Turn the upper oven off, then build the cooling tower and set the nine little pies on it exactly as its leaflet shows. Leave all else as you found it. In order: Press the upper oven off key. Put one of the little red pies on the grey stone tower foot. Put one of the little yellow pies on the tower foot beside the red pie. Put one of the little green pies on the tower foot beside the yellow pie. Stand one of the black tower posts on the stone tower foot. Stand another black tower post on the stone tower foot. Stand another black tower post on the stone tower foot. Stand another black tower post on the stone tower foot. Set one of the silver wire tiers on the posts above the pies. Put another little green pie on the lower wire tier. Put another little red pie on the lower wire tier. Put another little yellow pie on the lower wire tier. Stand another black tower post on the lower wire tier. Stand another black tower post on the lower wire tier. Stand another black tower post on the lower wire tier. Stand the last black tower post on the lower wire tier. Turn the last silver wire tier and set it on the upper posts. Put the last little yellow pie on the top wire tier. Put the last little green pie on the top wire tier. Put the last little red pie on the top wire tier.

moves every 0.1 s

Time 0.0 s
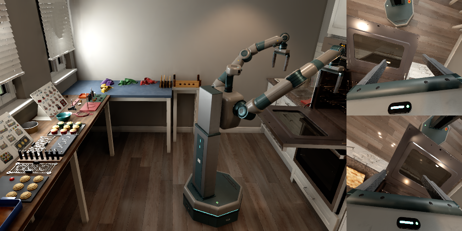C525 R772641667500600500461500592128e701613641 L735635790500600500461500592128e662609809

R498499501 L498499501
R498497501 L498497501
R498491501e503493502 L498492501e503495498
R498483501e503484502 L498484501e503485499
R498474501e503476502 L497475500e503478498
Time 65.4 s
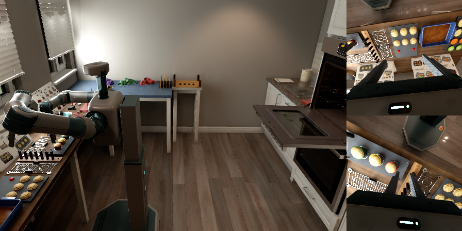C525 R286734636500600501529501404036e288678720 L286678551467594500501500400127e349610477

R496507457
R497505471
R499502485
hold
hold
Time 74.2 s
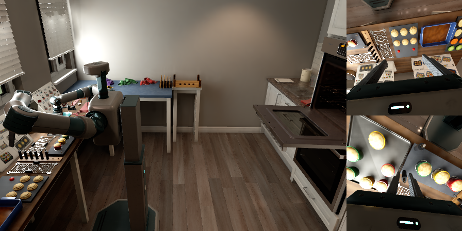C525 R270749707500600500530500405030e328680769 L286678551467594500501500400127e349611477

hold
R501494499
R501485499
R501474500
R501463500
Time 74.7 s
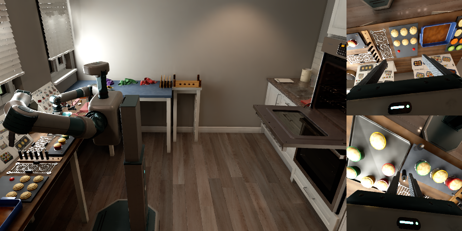C525 R270746707500600500530500405030e328678769 L286678551467594500501500400127e349610477

R502459496
R502460488
R503466476
R503472460
R504479447
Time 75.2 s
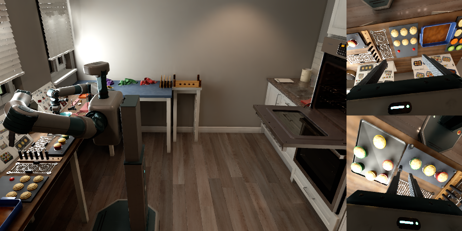C525 R271731700500600500530500405030e323674767 L286678551467594500501500400127e349610477

R504485438e459496468
R505491435500500500506
R506495433
R506498433
R506501433
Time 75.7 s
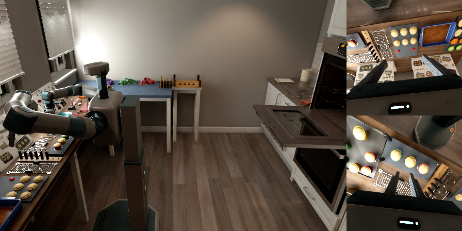C525 R272727674500600500530500405036e306673751 L286678551467594500501500400127e349611477

R505503433
R505505433
R506506433
R506508433
R506510435e473506443
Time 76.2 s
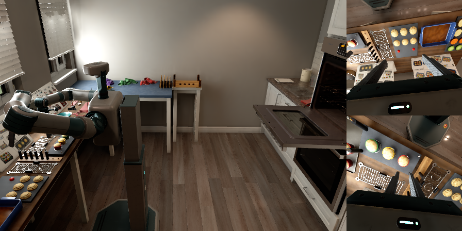C525 R274730646500600500530500405036e291676728 L286678551467594500501500400127e349611477

R505512438
R505513446
R504513459
R503511474
R502507487
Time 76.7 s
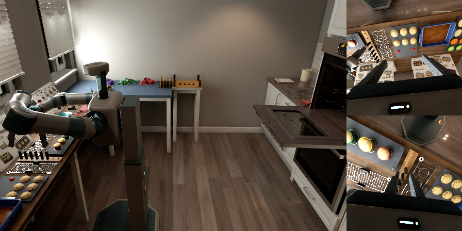C525 R276735625500600500530500405036e284679709 L286679551467594500501501400127e349611477

hold
hold
hold
hold
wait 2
R501499502
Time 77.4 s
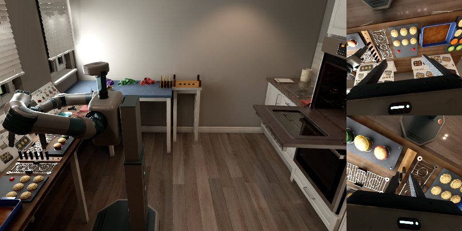C525 R276736624500600500530500405036e284679708 L286678551467594500501501400127e349611477

hold
hold
hold
R500509502
R500520502500499500500
R500531502
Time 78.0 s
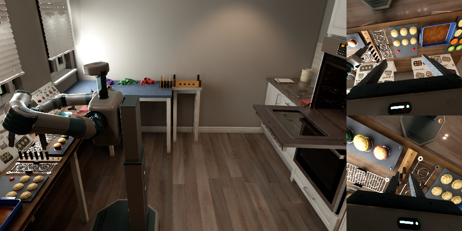C525 R276739624500600500530500405036e284681708 L286678551467594500501501400127e349611477

R500535501
R500534501
R501529501
R502519501500500500500
hold
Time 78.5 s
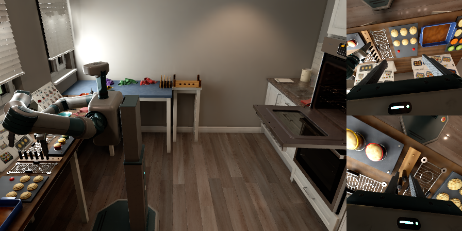C525 R276751624500600500531500405036e286689709 L286678551467594500501501400127e349611477

hold
R501500501500500500464
hold
hold
hold
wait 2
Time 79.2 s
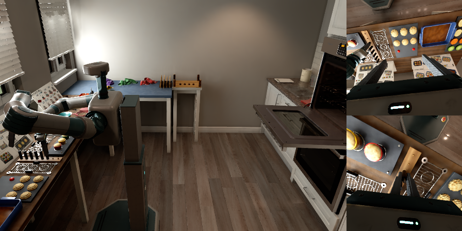C525 R276752624500600500531500405017e286689709 L286678551467594500501501400127e349611477

R501490501
R501480501
R503474503
R509473507
R521477515
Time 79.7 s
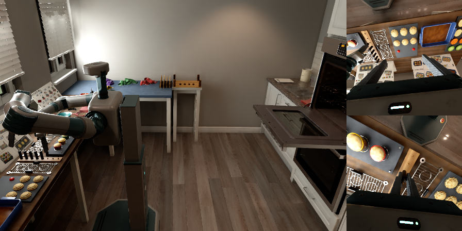C525 R277744625500600500531500405017e285686709 L286679551467594500501501400127e349611477

R533481525e506491524
R543488532e510496531
R547495535e512498532
R540504529
R529509521
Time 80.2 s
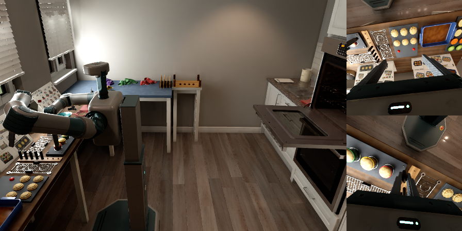C525 R293742637499600500531500405017e289684721 L286678551467594500501501400127e349611477

R517509511
hold
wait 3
R501499501
hold
hold
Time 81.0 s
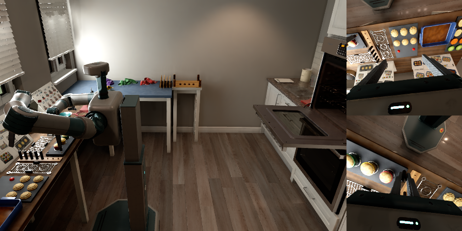C525 R295744639500600500531500405017e290686723 L286678551467594500501501400127e349611477

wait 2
R501500501
R501501501
R501503501
R501504501
R501505501
R501505501
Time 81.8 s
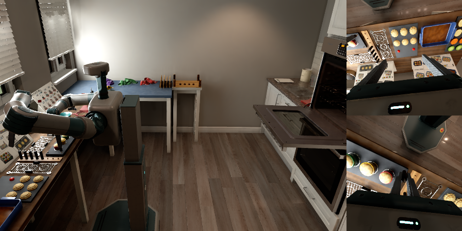C525 R295745639500600500531500405017e291686723 L286678551467594500501501400127e349611477

R501505501
R501505501
R501505501
R501506501
R501506501
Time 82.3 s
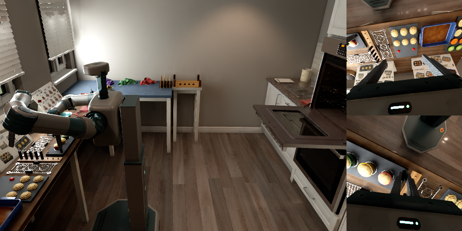C525 R295748639500600500531500405017e291688724 L286678551467594500501501400127e349611477

R501505501
R501504501
hold
hold
hold
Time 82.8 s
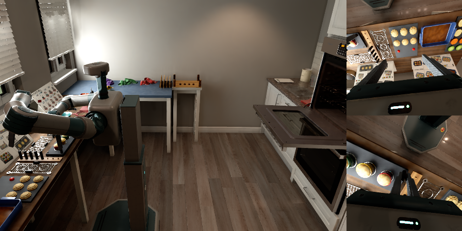C525 R296749639500600500531500405017e291689724 L286678551467594500501501400127e349611477

R501500501500500500513
hold
hold
hold
R501498501
R501491501
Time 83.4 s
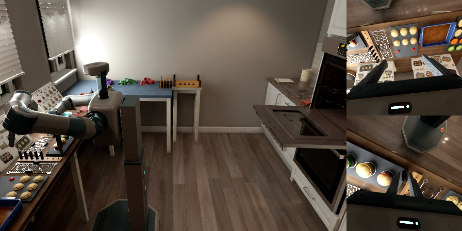C525 R296749639500600500531500405030e291689724 L286678551467594500501501400127e349611477

R500481501
R499472500
R497468498
R487470493
R475474487500500500506
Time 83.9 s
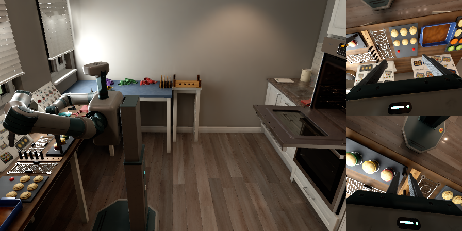C525 R294740639500600500531500405030e290683723 L286678551467594500501501400127e349611477

R462482481
R452488476
R447495474500500501500
R448499475
R456502479
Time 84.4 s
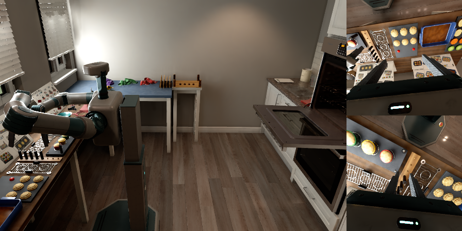C525 R275735629501600500531500405036e285679712 L285679551467594500501500400127e349611477

R467502484
R480502491
hold
R497500499
hold
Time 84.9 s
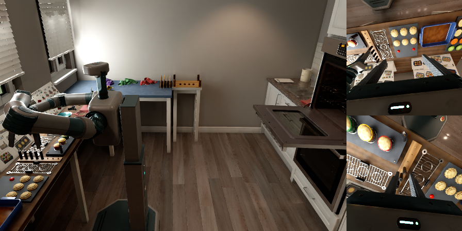C525 R266736624500600500531500405036e284679707 L286678551467594500501501400127e349611477

hold
hold
R501509501
R501520500
R501531500
R501535500
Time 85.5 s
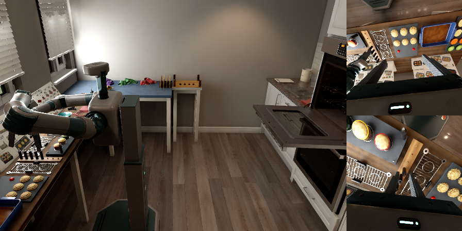C525 R266743624500600500531500405036e284682707 L286678551467594500501501400127e349611477

R501534501e504519501
R501529501e503514500
R501518501
R501509501
hold
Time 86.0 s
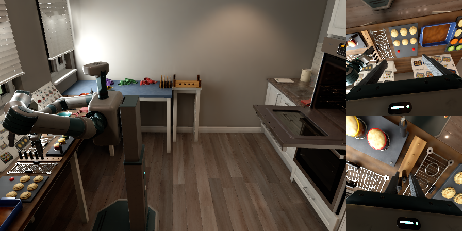C525 R266752624500600500531500405036e285687707 L286678551467594500501501400127e349611477

R501500501500500500464
hold
hold
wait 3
R501491501
R501484501
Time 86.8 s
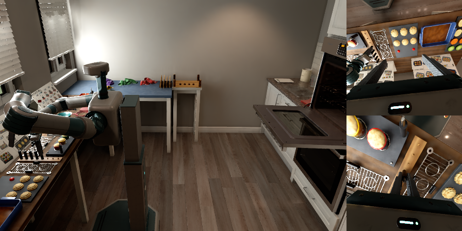C525 R266752624500600500531500405017e285687707 L286678551467594500501501400127e349611477

R501477502
R502474505
R505475515
R508479525
R510487534
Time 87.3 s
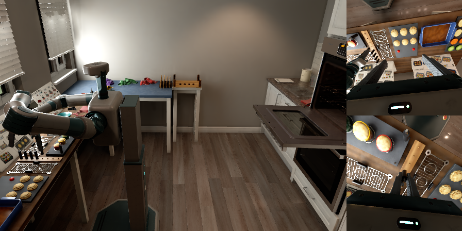C525 R267743628499600500531500405017e285682710 L286679551467594500501501400127e349611477

R511495538
R509503532
R507508522
R504507511
R502504505
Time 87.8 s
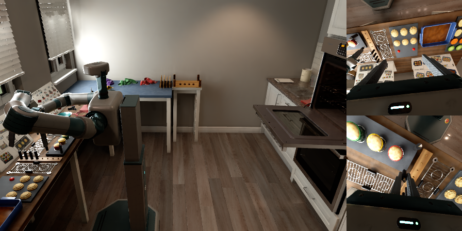C525 R270743639500600500531500405017e289683721 L286678551467594500501501400127e349611477

hold
hold
hold
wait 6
R501500500
R501502500
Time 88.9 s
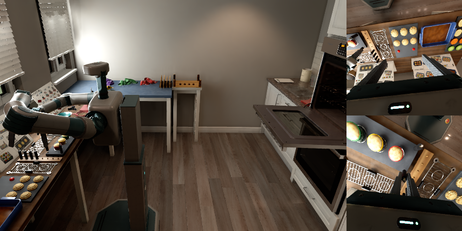C525 R270744639500600500531500405017e289683721 L286678551467594500501501400127e349611477

R501504500
R501505500
R501505500
R501505500
R501505501
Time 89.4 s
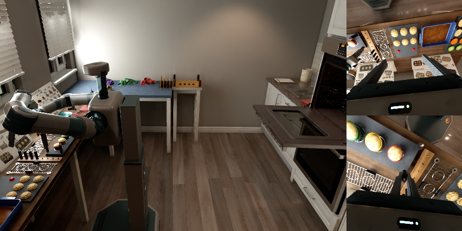C525 R270746639500600500531500405017e289685721 L286678551467594500501501400127e349611477

R501505501
R501505501
R501505501
R501505501
R501505501
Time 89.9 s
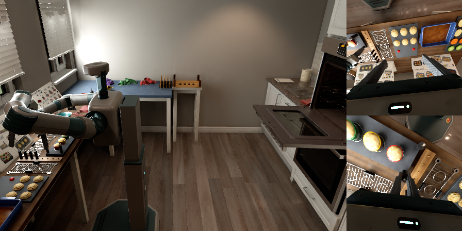C525 R270749639500600500531500405017e290686721 L286678551467594500501501400127e349611477

hold
hold
hold
R501500501499501500513
hold
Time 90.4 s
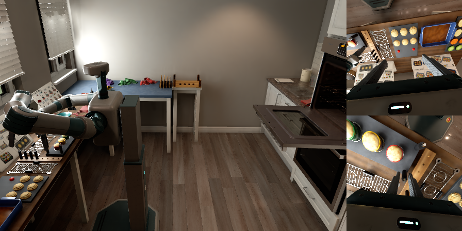C525 R270749639500600500530500405030e290687721 L286678551467594500501501400127e349611477

R501500501500500500500
hold
R502498500
R502491500500499500500
R501481501500497500500
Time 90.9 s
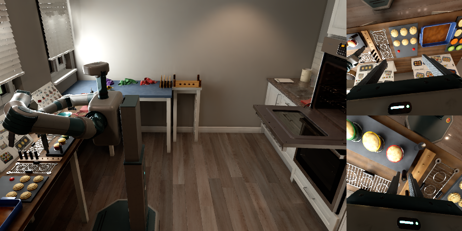C525 R270748639500600500531500405030e290686721 L286678551467594500501501400127e349611477

R501469502501491499500
R500461503503485498500
R498455505504480497500
R496453508504478497500e493461495
R491455513504478497500e495453499
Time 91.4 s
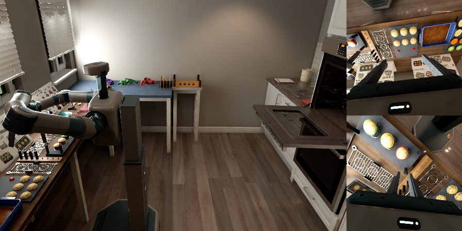C525 R269732641502600504553503415030e287676720 L286678551467594500501501400127e349611477

R486460518504478497540e498455503
R480473524504478497540e501462505
R476486529504478497540e503471507
R473502532504478497540
R471514533504478497540
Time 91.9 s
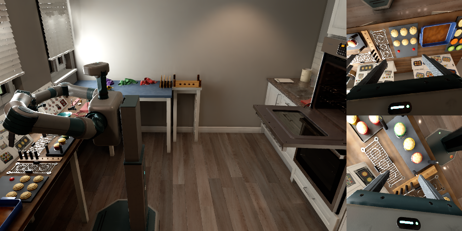C525 R259725651505599511577504436114e288661722 L286678551467594500501501400127e349611477

R471523532504477497516
R473528530504477498500
R475531529504477498500
R476533527504477498500
R477535527504476498500
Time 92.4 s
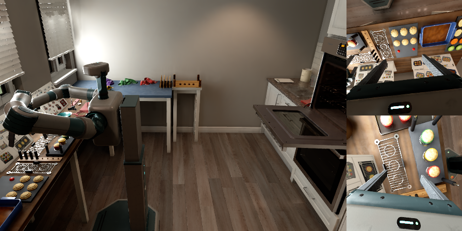C525 R248737663504598518593503464120e288666724 L286678551467594500501501400127e349611477

R477536526504476498500e499513497
R478536524504477498500
R480535522504479498500
R484529518504482499500
R488522514503486499500
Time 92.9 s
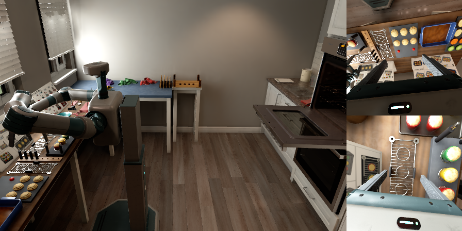C525 R239751671502597525600500494120e288672723 L286679551467594500501501400127e349611477

R493513508
hold
hold
hold
hold
R501506501500498501500
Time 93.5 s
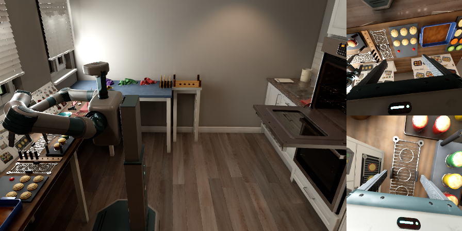C525 R237754673500597526600500499120e288673722 L286678551467594500501501400127e349611477

R501513502
R501518502
R501518501500499500500
R501512500
hold
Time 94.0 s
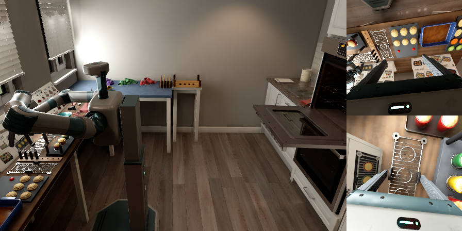C525 R237760673500597526600500501120e288677722 L286678551467594500501501400127e349611477

hold
R501500501500500500474
hold
hold
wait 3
R501491501
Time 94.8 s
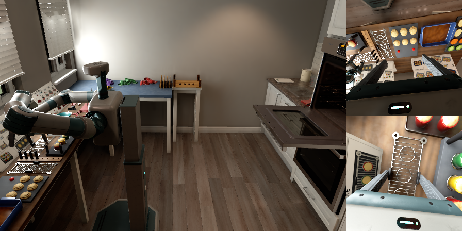C525 R237761673500597526600500502110e288677722 L286678551467594500501501400127e349611477

R501480501
R503464500
R507452500e499473504
R513443500
R521440500
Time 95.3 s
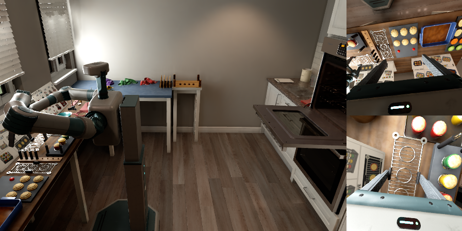C525 R239747673499597526600500501110e289669724 L286678551467594500501501400127e349611477

R530442500
R539448501
R548456501e511474519
R555464501e512467518
R562475501e513472519
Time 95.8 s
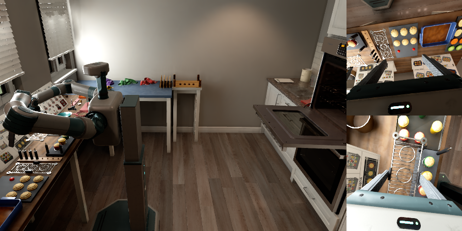C525 R254727673499597526600501502110e293657732 L286678551467594500501501400127e349611477

R565483501500501499500e513479518
R564494502
R559501501
R546507501
R533510500
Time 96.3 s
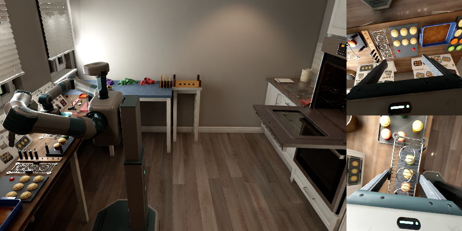C525 R278724674499597526600501501110e297653739 L286678551467594500501501400127e349611477

R519508500
hold
hold
hold
R502499501
hold
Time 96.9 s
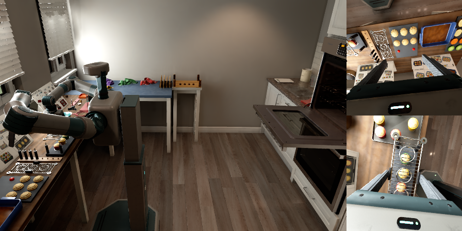C525 R283726674500597526600500501110e298654740 L286678551467594500501500400127e349611477

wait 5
R501499500
R501501500
R501502500
R501503500
R500504500
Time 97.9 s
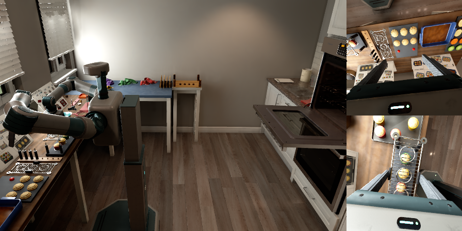C525 R283728674500597526600500501110e298655740 L286678551467594500501501400127e349611477

R500504500
R501504500
R501504500
R501505501
R501506501
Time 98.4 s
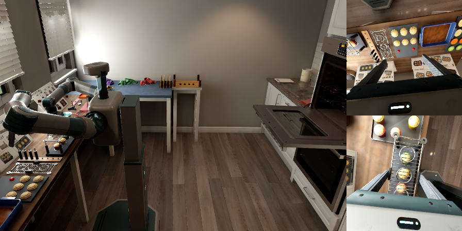C525 R283730674500597526600500501110e297656740 L286678551467594500501501400127e349611477

R501506501
R501506500
R501506500
R501506500
R501506500
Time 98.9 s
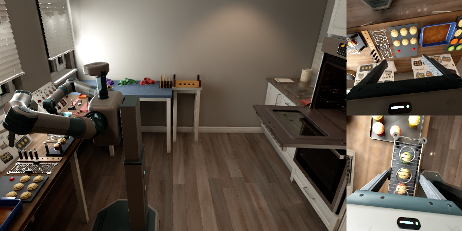C525 R283733674500597525600500501110e297658740 L286678551467594500501501400127e349611477

R501505501
R501505501
R502506501
R502506500
R501506500
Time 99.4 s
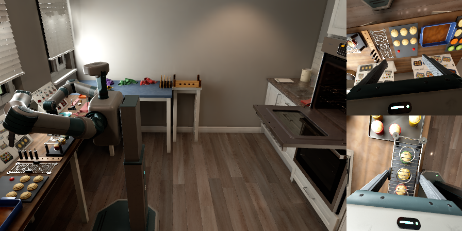C525 R283736674500597526600500501110e297660740 L286678551467594500501500400127e349611477

R501504500
hold
R501500500
hold
hold
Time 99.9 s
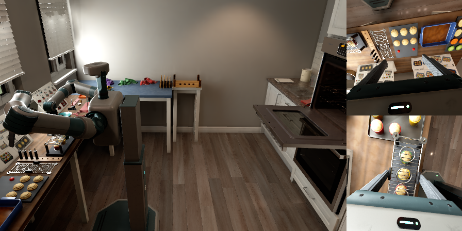C525 R283737674500597526600500501110e297661739 L286678551467594500501501400127e349611477

R501500501500501500512
hold
hold
hold
R501496500
R501488501
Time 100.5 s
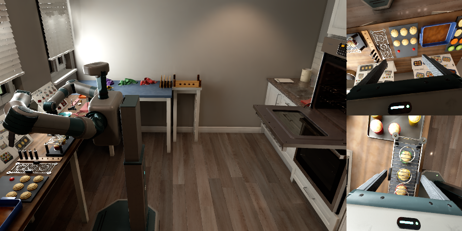C525 R283737674500597526600500500122e297661740 L286678551467594500501501400127e349611477

R500482506
R498481517498500501500
R496485531497500500500
R492490547496500500500
R490495558495500500500
